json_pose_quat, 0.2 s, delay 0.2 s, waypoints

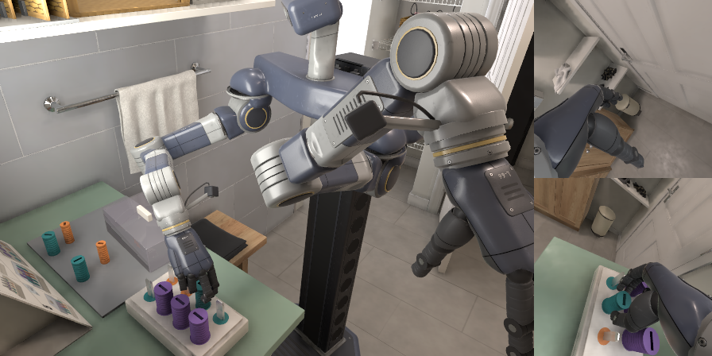R 437 77 104, -3 1 -100, 8 100 1, 36, tips 15 21 125, 24 72 125, 6 72 125, -10 41 65, -21 39 59. L 420 547 455, -1 0 -100, -26 -97 0, 96, tips 15 12 123, 21 -106 124, 4 -106 125, -13 -107 122, -28 -104 102. Base. Camera 725 605 736, -57 -64 -51, -76 65 3
{"right": {"position": [0.437, 0.077, 0.104], "rotation": [0.015, -0.040, -0.999, -0.004], "gripper": 0.036, "thumb": [0.015, 0.021, 0.125], "index": [0.024, 0.072, 0.125], "middle": [0.006, 0.072, 0.125], "ring": [-0.010, 0.041, 0.065], "little": [-0.021, 0.039, 0.059]}, "left": {"position": [0.420, 0.547, 0.455], "rotation": [0.001, -0.991, 0.132, 0.005], "gripper": 0.096, "thumb": [0.015, 0.012, 0.123], "index": [0.021, -0.106, 0.124], "middle": [0.004, -0.106, 0.125], "ring": [-0.013, -0.107, 0.122], "little": [-0.028, -0.104, 0.102]}, "base": [0.000, 0.000, 0.000]}

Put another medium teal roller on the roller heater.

{"right": {"position": [0.445, 0.062, 0.141], "index": [0.024, 0.071, 0.125], "ring": [-0.010, 0.041, 0.066], "little": [-0.021, 0.039, 0.060]}, "left": {"rotation": [0.000, -0.991, 0.134, 0.003]}}
